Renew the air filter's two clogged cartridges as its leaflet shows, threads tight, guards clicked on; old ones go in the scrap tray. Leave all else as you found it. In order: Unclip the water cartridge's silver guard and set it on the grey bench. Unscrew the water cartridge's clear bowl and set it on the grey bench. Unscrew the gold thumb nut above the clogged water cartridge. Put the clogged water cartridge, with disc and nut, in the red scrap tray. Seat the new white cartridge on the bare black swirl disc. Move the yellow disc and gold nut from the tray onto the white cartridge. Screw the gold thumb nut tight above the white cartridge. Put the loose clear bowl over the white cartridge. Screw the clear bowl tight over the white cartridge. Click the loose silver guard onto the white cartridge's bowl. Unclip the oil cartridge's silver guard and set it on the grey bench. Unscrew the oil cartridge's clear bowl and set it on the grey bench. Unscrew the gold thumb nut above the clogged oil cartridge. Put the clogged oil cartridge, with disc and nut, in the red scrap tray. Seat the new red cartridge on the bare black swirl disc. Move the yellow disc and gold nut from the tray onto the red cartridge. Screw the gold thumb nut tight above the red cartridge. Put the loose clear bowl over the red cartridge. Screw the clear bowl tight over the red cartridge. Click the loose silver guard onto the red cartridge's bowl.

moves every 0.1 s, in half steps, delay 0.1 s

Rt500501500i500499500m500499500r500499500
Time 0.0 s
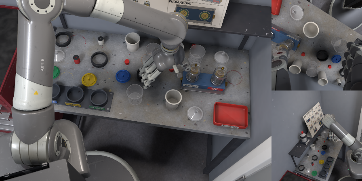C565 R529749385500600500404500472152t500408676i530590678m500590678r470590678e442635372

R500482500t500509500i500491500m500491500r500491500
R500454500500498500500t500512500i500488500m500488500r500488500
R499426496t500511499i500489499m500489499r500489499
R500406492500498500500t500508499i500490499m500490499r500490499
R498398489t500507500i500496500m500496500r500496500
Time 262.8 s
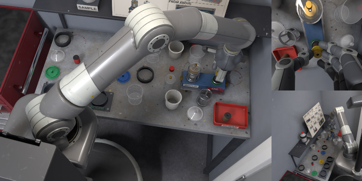C565 R589767398503600505525494597020t500480675i530513676m500523679r470513676e510647359

R504502499500398500500
R502502500500398500500
R502500500500398500500i500499500m500487496r500499500
R504502501500398502500
R502500502500396502500
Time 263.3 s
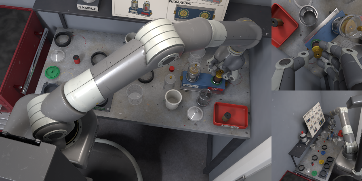C565 R590767398497600505433494574020t500480675i530513676m500523679r470513676e516651351

R501500504500396500500
R499502504500406500500t500505499m500490497e524524470
R500500502500442500500t500502499m500497499
R498500500t500500499i500501500m500501500r500501500
R496500501500498500500t500498500i500503500m500503500r500503500
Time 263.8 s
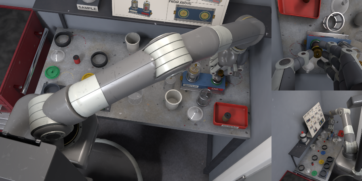C565 R590767398494600501401494508021t500479675i530513676m500524679r470512676e521657345

Rt500497500i500504500m500504500r500504500
Rt500497500i500505500m500505500r500505500
R500502500t500487500i500515501m500510499r500516501
Rt500486500i500515501m500506499r500516501
R500500500t500491500i500512501r500513501
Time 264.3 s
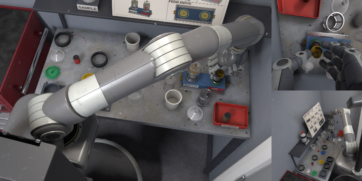C565 R590767398494600501401494508037t500471676i530523677m500531679r470523677e521656345

Rt500497500i500506501
Ri500503501
R500502500
R500516500501500504500
R500532500500500508500
R500540500
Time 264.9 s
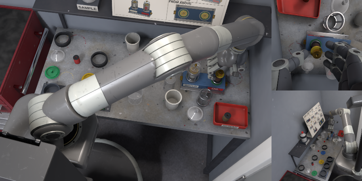C565 R590768398493600501401493508045t500465676i530532678m500533678r470532678e522658345

R500536500t500504500i500496500m500495500r500497500
R500520500t500511500i500488500m500488500r500489500
R504506499t500511500i500488500m500488500
Rt500511500i500495500m500494500r500490500
R500498500t500504500i500495500r500496500
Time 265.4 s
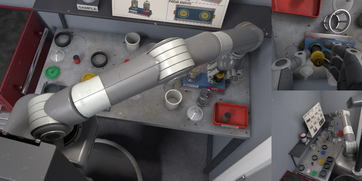C565 R590775398490600501401490508028t500473676i530523678m500524678r470524678e524663346

R500496500t500499500i500499500m500498499r500501500
R500494500t500503498i500497499m500495498r500500499
R500492500t500508497i500496498m500493498r500498499
R500490500t500511496i500495498m500492498r500495499
Rr500496499
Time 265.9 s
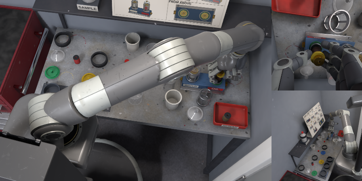C565 R590774398490600501401490508024t500476675i530519677m500523678r470520677e524663346

R500496500m500491497
Ri500498500m500489497r500498500
Rt500508498
hold
hold
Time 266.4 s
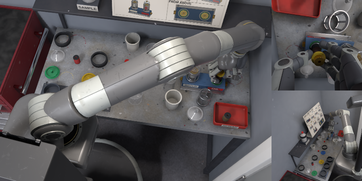C565 R591773398490600501401490508022t500478675i530514676m500524679r470516677e524662346

R498494500500516500500
R498486500500530500500t500509497i500499500m500488497r500499500
R498480498500536500500
R498476498500536500500
R498472500500536500500
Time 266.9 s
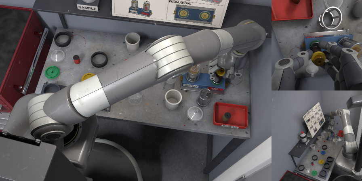C565 R590770398491600503405490530022t500479675i530513676m500524679r470515676e523660346

R498468500500536500500
R498460500500536500500i500499500m500486496r500499500
R500454498500536500500
R503464486500534502500
R507478475500534502500
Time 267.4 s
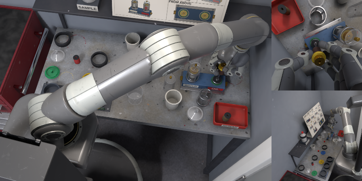C565 R590760398493600506421491561022t500479675i530512676m500525679r470514676e519652345

R513492464500536500500e499488475
R517500454500536500500e501492472
R517510450500536500500
R519512451500536500500
R517516450500534500500t500508498
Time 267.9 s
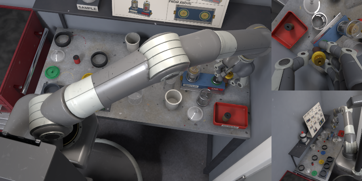C565 R594760386495600508446490584022t500479675i530512676m500525679r470514676e518649340

R516516450500536500500
R515518452500536500500t500507498r500501500
R517520454500536498500i500501500m500488496
R517522454500536498500t500507498m500489497
R515522452500534500500t500506498r500501500
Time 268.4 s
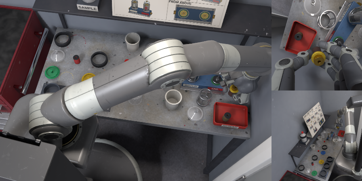C565 R599765373498600510478490597022t500478676i530513676m500524679r470514676e519649335

R514522456500534500500
R514526456500536500500m500488496
R514528458500536500500
R514530460500536500500
R512530470500536498500
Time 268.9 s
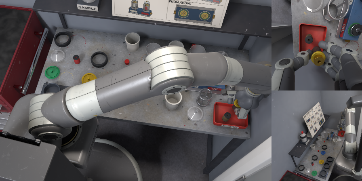C565 R604773361501600510512490599022t500478676i530513676m500524679r470515676e521652332

R506528481500534498500
R501518492500520500500t500507497
hold
hold
Rt500508497m500487496r500499500
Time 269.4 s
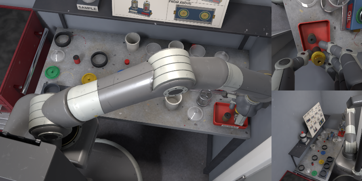C565 R605778357503599510532490594022t500478675i530513676m500524679r470515676e523654332

R500500500t500509497i500499500
R504514503500500498500
R507530505501500496500m500486496r500499500
R505538505
R502540500
R500532498
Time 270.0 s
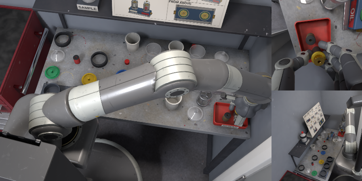C565 R606783358505599510531489594022t500478675i530512676m500524679r470514676e524657332

R498522500t500506498m500490497
R500508502t500502499m500497499
R501500504t500499500i500501500m500501500r500501500
Rt500498500i500503500m500502500r500503500
Rt500497500i500504500m500503500r500504500
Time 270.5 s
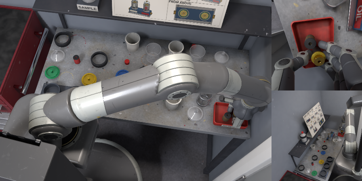C565 R606788358505599510531489594024t500477675i530512676m500525679r470514676e526661333

R500500500t500496500i500505500m500504500r500505500
Rt500489500i500516501m500509499r500515501
Ri500515501m500506499r500514501
Ri500512501m500503499r500511501
Ri500506501r500505501
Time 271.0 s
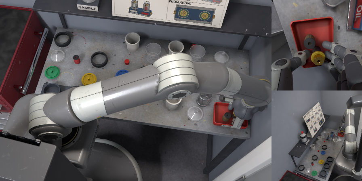C565 R606788358505599510531489594041t500469676i530526677m500533679r470527677e526661333

R498496500
R500472500
R498446500r500501500
R489434502i500501500
R476438510
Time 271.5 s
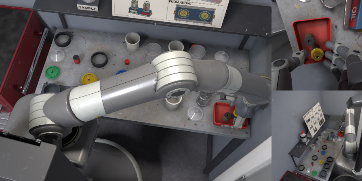C565 R606782358505599510531489594044t500465676i530532678m500533678r470532678e524657332

R451448521
R423458530
R407466538
R405474539500500502500
R403482539
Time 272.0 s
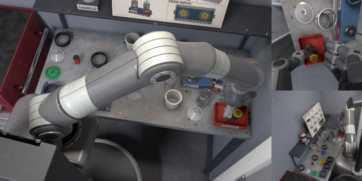C565 R590769365506599510531489594044t500465676i530532678m500533678r470532678e512639334

R404484537
R403486539
R401488538
R403490539
R403490539
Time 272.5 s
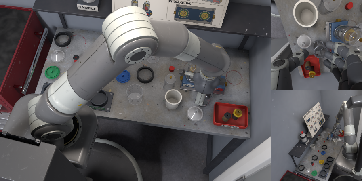C565 R564765375506599510531489594044t500465676i530532678m500533678r470532678e497625339

R401492538
R401494538
R403496539
R403496539
R403496539500496502500
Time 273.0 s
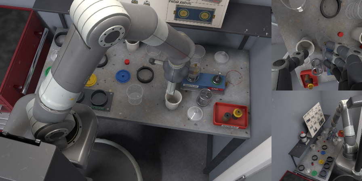C565 R536763386505599510531489594044t500465676i530532678m500533678r470532678e482617343

R403498539500494502500
R403500539500492502500
R401500540500488502500
R401500540500486502500
R401500538500488502500
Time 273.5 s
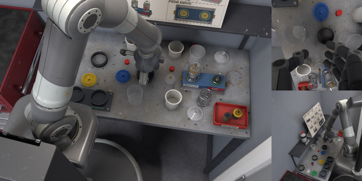C565 R509762397504599510525489596044t500465676i530533678m500533678r470532678e469612347

R403502539500488502500
R403504539500486502500
R401506538500488502500
R403504539500488500500
R403506539500486500500
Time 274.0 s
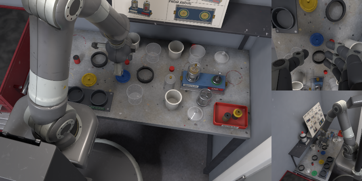C565 R482763407502600510514490599044t500465676i530533678m500533678r470532678e459611352

R403508539500486502500
R403510539500488502500
R403512539502488502500
R403514539502488502500
R404516537500488500500
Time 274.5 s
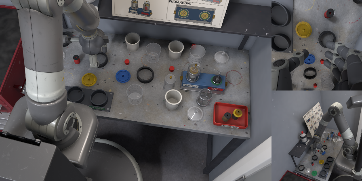C565 R455765418501600510501490600044t500465676i530533678m500533678r470532678e450612360

R405522537500486500500
R412526536502486502500
R434532526502488502500
R458534517500488500500
R480522508
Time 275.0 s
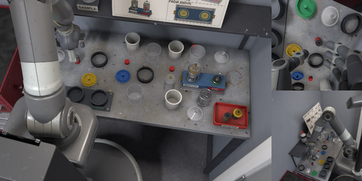C565 R431772427500600509489491599044t500465676i530533678m500533678r470532678e440618372

hold
R500498498502500502500
hold
hold
hold
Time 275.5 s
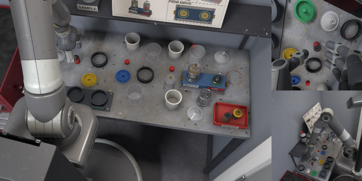C565 R428775428499600510486490599044t500465676i530533678m500533678r470532678e439620375

hold
R502500498
hold
hold
hold
R503520507
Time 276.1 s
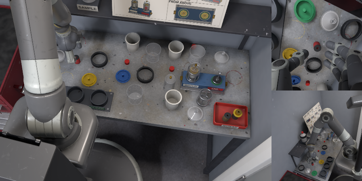C565 R428775428499600510486490599044t500465676i530533678m500533678r470532678e439620375

R504542513
R502554511
R501554504
R500542498
R500528500
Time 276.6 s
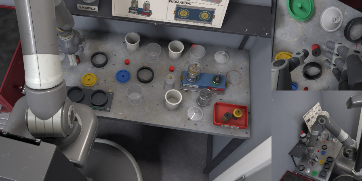C565 R429786430499600509486491599044t500465676i530533678m500533678r470532678e438627384

R500514500
hold
hold
Rt500503500i500496500m500495500r500496500
Rt500511500i500488500m500487500r500488500
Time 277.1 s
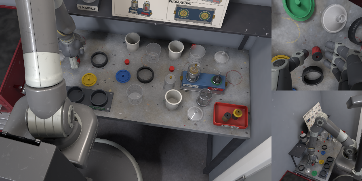C565 R429790430499600510486490599044t500465676i530533678m500533678r470532678e437629387

Rt500511500r500488500
Rt500511500i500490500m500494500r500494500
Rt500504500m500495500r500495500
Rt500500499i500501500m500497499r500499500
Rt500502499i500500499m500494498r500498499
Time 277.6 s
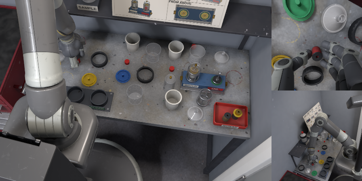C565 R429790430499600510486490599024t500476676i530520678m500523679r470521678e437629387

Rt500506498i500499499m500494498r500498499
Rr500498499
Rt500507498i500498499m500494498r500497499
Ri500498500m500493498
hold
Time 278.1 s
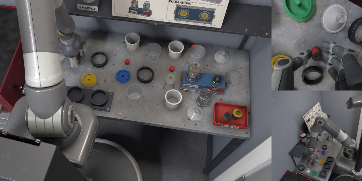C565 R429790430499600510486490599023t500476675i530519677m500522679r470518677e437629387

Rm500492498
Ri500499500
hold
R500498500500498500500
R500484500500492500500
R504466499500486500500
R513444494500482500500
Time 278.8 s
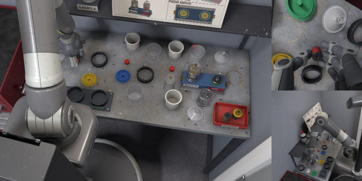C565 R429787430499600510482490598023t500476675i530517677m500523679r470517677e438628386

R527426487500482500500
R546420480500482500500
R564424473500482500500
R577434470498482502500
R584444465498482502500
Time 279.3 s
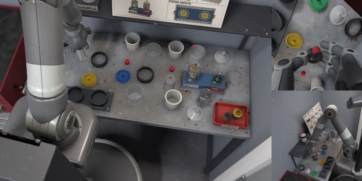C565 R441767425497599510465490593023t500476675i530517677m500523679r470517677e449616368

R590452466498482500500
R594460465498482500500
R596466465498482500500
R598470466498482500500
R598472468500482500500
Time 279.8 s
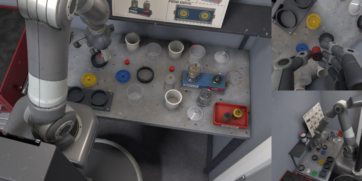C565 R466756415496600509449490586023t500476675i530517677m500523679r470517677e458610350

R599476470500482500500
R601478470498482500500e531502473
R603482473498482500500
R602486475498482500500
R602486476500482498500
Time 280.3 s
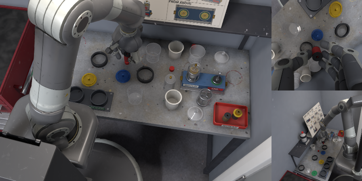C565 R494749407494599508435490575023t500476675i530517677m500523679r470517677e466610341

R604488477500482498500
R604490479498482500500
R605494481498482500500
R607496483500482498500
R605496485500482498500
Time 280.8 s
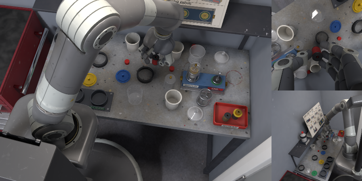C565 R523747402492600506423490563023t500476675i530517677m500523679r470517677e478614339

R604498487500484498500
R608502490500484498500
R607504492500482500500
R605504493500482500500
R605508495500482498500
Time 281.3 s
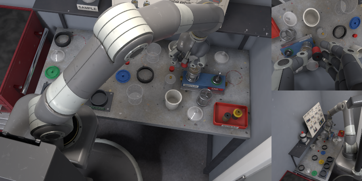C565 R553747399491599505413489548023t500476675i530517677m500523679r470517677e495624338

R606512498500482498500
R606516498500482498500
R604522499500482498500
R595528502500482498500
R571534501500484498500
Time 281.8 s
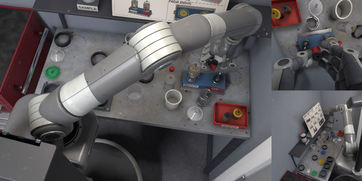C565 R582751398490599504406489532023t500476675i530517677m500523679r470517677e513642342

R544536502501484496500
R520522502501490496500
R504506501m500491497r500499500
hold
hold
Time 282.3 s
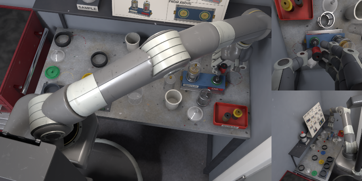C565 R590757398491600503403490523023t500476675i530517677m500522679r470516677e520654345

hold
hold
R500500502
hold
R500500502
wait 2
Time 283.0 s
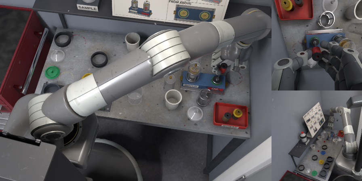C565 R590757398491600503403490524023t500476675i530517677m500522679r470516677e520653345

R498510500500500502500
R498520500
R498524500
R498524500
R498534500
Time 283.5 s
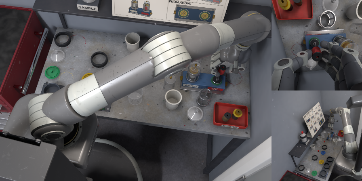C565 R590761398490599503403490524023t500476675i530517677m500522679r470516677e521655345

R500542500
R500546500
R500544500
R500534500
R500522500
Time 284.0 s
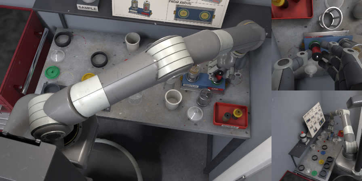C565 R590773398490599503403489524022t500476675i530517677m500522679r470516677e523661346

R500510500
hold
hold
R498498500t500504499m500493498
Rt500501500m500498500
R498500500t500499500i500501500m500501500r500501500
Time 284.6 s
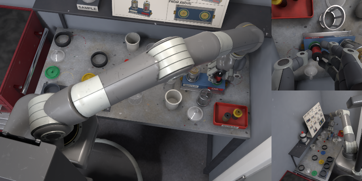C565 R590775398490599503403490524023t500476675i530517677m500522679r470516677e524662346

Rt500498500i500503500m500502500r500503500
Rt500497500i500504500m500504500r500504500
Rt500496500i500505500m500505500r500505500
Rt500490500i500512501m500509500r500513501
Rt500493500i500511501m500507499r500512501
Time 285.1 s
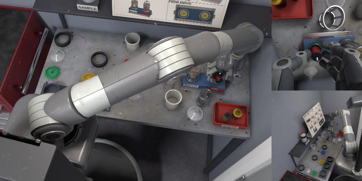C565 R590775398490599503403490524030t500473676i530521677m500526679r470519677e524662346

Rr500510501
hold
R500498500500502500500t500497500i500504500m500502500r500504500
R500488500500514500500
R500478500500528500500r500502500
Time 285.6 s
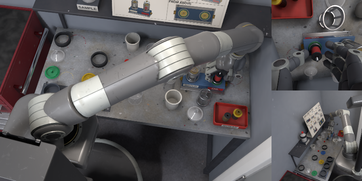C565 R590775398490599503404490524044t500466676i530532678m500533678r470532678e524662346

R498468500500534500500
R498462500500534500500e492476488
R500462498500534500500e490476488
R499470494500534502500e489478494
R500476490500534500500
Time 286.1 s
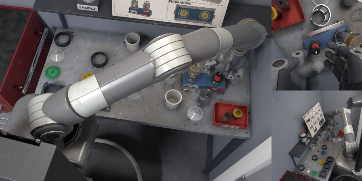C565 R590766398492599506415490552047t500463676i530534678m500534678r470534678e521656344

R503482482500534500500
R504486468500534500500
R506490456500534500500
R507492450500532500500
R510494447498532500500
